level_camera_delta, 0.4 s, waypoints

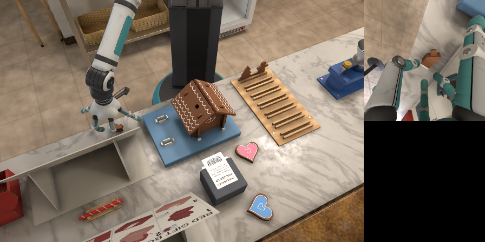R -296 874 569, -13 99 -3, -10 -4 -99, 42, tips 0 -29 147, 111 -36 131, 17 24 146, -17 23 147, -108 -35 134. Base. Camera 927, -1 83 55, 100 2 0

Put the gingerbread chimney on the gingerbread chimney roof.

R496527500499501501501t500501500i502499499m500499500r500500500l497499497
